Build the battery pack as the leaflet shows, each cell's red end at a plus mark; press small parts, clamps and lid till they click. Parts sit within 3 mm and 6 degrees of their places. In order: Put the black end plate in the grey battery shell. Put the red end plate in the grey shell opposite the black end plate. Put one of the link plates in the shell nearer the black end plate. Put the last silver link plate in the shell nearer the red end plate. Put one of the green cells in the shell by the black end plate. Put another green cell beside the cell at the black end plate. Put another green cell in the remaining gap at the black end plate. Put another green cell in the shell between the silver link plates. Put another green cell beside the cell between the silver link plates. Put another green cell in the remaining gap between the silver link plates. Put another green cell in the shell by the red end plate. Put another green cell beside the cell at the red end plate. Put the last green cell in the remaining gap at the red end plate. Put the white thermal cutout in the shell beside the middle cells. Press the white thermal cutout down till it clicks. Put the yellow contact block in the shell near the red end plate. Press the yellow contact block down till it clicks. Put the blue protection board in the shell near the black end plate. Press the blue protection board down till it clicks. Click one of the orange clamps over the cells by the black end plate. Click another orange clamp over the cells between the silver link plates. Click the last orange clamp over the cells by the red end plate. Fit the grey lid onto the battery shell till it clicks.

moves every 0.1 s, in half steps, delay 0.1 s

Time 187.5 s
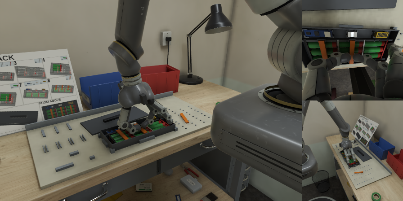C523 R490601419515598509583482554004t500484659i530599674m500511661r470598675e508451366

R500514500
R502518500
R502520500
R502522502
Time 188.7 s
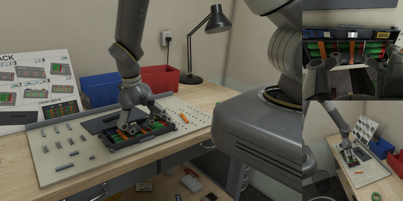C523 R491602419515598509582482554008t500482657i530596676m500514660r470598675e508452366

Rt500501500i500509495m500502500r500508495
R500496500t500501501i500517490r500516490
R502490502t500498501i500517490m500503500r500516490
R511482508500502500500i500516489r500514490
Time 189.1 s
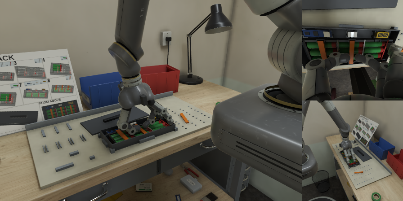C523 R491601419516598509582482554011t500482657i530607670m500516660r470608669e509451366

R525476520500506500500i500513490r500511492e523480511
R549474540500512500500i500510492r500509494e527480524
R571478555500518498500r500506496e525484532
R580488561500520498500i500503497r500503498
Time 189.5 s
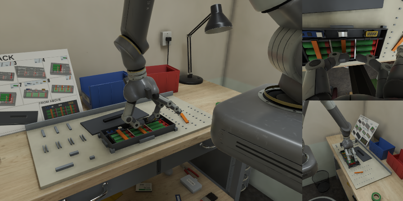C523 R496597424516598509585482550015t500480658i530621660m500518660r470622660e513448368

R583498565502520498500r500501499
R583508565502520498500i500501499
R583516565500520498500r500502498
R581522565500520498500
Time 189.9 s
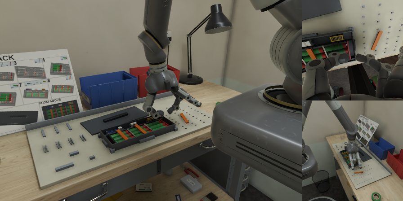C523 R517596440518598506592481534015t500479658i530624657m500518660r470623659e517448382

R576524560502518498500
R556520543502514498500
R535512525502508498500
R514504512
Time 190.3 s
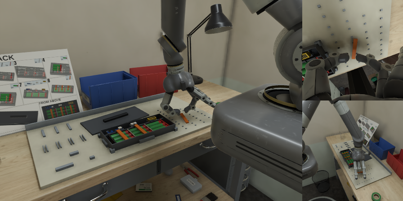C523 R532601451520598504595480522015t500479658i530625657m500518660r470623659e517452393

hold
R500500500500500500500
hold
hold
R500506498
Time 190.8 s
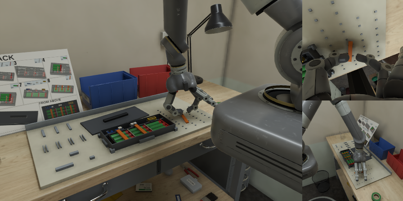C523 R533601452520598504595479522015t500479658i530625657m500518660r470623659e518452393

R500512498
R498518500
R498520500
R500516500
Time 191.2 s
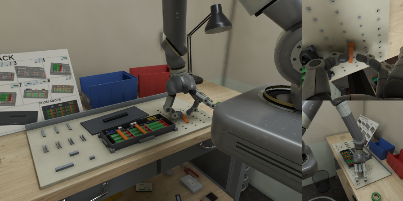C523 R532604452520598504595479522015t500479658i530625657m500518660r470623659e516453395

R502510500
hold
R500502500
hold
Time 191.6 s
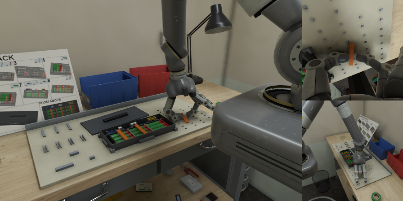C523 R533606452520598504595480522015t500480658i530625657m500518660r470623659e516455396

Rt500504500m500495500r500502498
Rt500505501
Rm500495500
Rt500504500m500495500
Rt500504500m500495500
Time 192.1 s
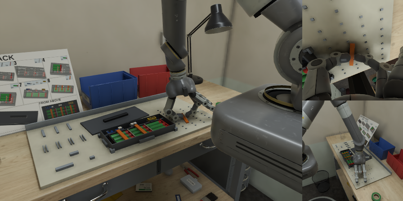C523 R532606452520598504595480522006t500484658i530625657m500513660r470622659e516455396

Rt500499499m500499499
Rt500501498i500498502m500497497r500501499
Rt500502497i500493506m500495496r500497502
Ri500493506m500496498r500494505
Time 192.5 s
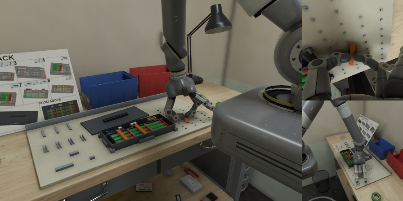C523 R532606452520598504595479522005t500484658i530624658m500512660r470621660e516455396

R500496500i500492506r500494505
R500492500t500503499i500492506r500496503
R500486500i500492506r500497502
R498480498i500492505m500495498
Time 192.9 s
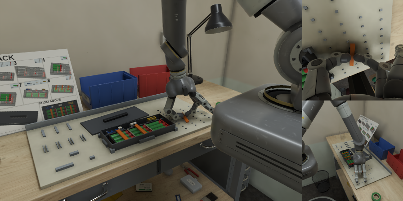C523 R532605452520598504595479522005t500484658i530614665m500512660r470613667e516454395

R491468491500496502500i500492505r500498501
R478460483497492504500i500493504r500497502
R458458469495486503500i500493504r500496503
R442466457493480505500i500494503r500495503
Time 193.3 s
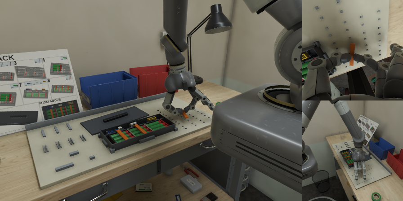C523 R529598449518598504595482526005t500484658i530605671m500512660r470610669e520448388

R433486447493476505500r500498501
R431506447493474507500r500501499
R431518449491474507500r500499500
R434522454491478505500
